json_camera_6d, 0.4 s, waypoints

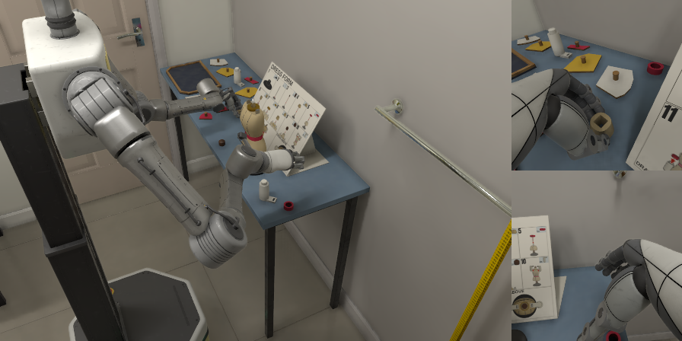R 85 -27 1477, 9 17 98, 98 -17 -6, 100, tips 9 -7 134, 24 109 135, 7 109 135, -11 110 131. L -77 -266 2030, 48 70 53, -10 64 -76, 29, tips 15 -28 133, 25 -74 135, 7 -73 134, -11 -44 63. Base. Camera 1916, -1 -77 -64
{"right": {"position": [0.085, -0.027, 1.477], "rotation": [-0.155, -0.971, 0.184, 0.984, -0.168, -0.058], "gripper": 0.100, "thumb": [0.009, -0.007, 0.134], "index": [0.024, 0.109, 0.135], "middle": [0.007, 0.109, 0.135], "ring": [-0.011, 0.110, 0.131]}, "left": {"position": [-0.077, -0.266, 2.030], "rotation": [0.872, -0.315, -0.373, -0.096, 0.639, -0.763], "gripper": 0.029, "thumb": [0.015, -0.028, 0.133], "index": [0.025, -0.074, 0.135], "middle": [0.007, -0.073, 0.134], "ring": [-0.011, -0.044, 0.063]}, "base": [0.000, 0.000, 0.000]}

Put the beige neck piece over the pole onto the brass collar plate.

{"right": {"position": [0.085, -0.027, 1.477], "rotation": [-0.154, -0.971, 0.183, 0.984, -0.167, -0.058], "gripper": 0.100, "thumb": [0.009, -0.007, 0.134], "index": [0.024, 0.109, 0.135], "middle": [0.007, 0.109, 0.135], "ring": [-0.011, 0.110, 0.131]}, "left": {"position": [-0.077, -0.281, 2.017], "rotation": [0.872, -0.313, -0.376, -0.100, 0.639, -0.763], "gripper": 0.014, "thumb": [0.015, -0.037, 0.131], "index": [0.025, -0.069, 0.134], "middle": [0.007, -0.069, 0.133], "ring": [-0.011, -0.046, 0.060]}, "base": [0.000, 0.000, 0.000]}
